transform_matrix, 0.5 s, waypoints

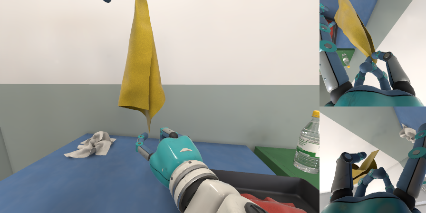R 432 39 192, 90 42 6, -43 90 3, 44, tips 0 -28 123, 98 0 106, 0 30 123, 17 0 79. L 466 87 501, 63 -10 -77, 30 95 12, 0, tips 0 6 121, 98 0 107, 0 -7 122, 17 0 79. Base. Head 6 12. Camera 169 9 315, 97 10 -20, 10 -99 0
right matrix: 0.044 -0.427 0.903 0.432 0.051 0.904 0.425 0.039 -0.998 0.027 0.061 0.192; gripper: 0.044; thumb: 0.000 -0.028 0.123; index: 0.098 0.000 0.106; middle: 0.000 0.030 0.123; ring: 0.017 0.000 0.079
left matrix: -0.713 0.300 0.634 0.466 0.306 0.946 -0.104 0.087 -0.631 0.120 -0.767 0.501; gripper: 0.000; thumb: 0.000 0.006 0.121; index: 0.098 0.000 0.107; middle: 0.000 -0.007 0.122; ring: 0.017 0.000 0.079
base: 0.000 0.000 0.000
head: 0.101 0.202

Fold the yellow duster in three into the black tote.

right matrix: 0.129 -0.226 0.966 0.435 0.060 0.974 0.220 0.053 -0.990 0.029 0.139 0.206; gripper: 0.045; index: 0.097 0.000 0.106
left matrix: -0.712 0.300 0.634 0.466 0.306 0.946 -0.104 0.086 -0.632 0.120 -0.766 0.511; thumb: 0.000 -0.002 0.116; middle: 0.000 0.001 0.118
